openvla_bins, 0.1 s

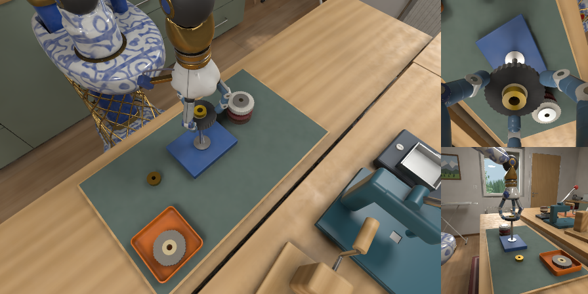R -48 -78 542, -2 49 87, 26 -84 47, 68, tips 0 -41 146, 36 21 146, -38 21 146. Base. Camera 1411, 2 -48 -88

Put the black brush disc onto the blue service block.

127 131 133 128 128 128 96 128 128 128 128 128 128 128 128 128 128 128 128
